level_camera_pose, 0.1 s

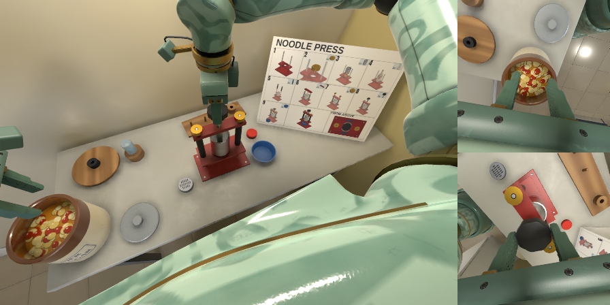R -27 320 300, -1 100 0, -4 0 100, 50. L -365 331 88, 0 100 0, 38 0 -92, 41. Base. Head -26 60. Camera 584, 0 87 50, 100 0 0
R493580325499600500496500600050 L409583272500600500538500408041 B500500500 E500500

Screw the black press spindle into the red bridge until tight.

R494580325500600499540500592040
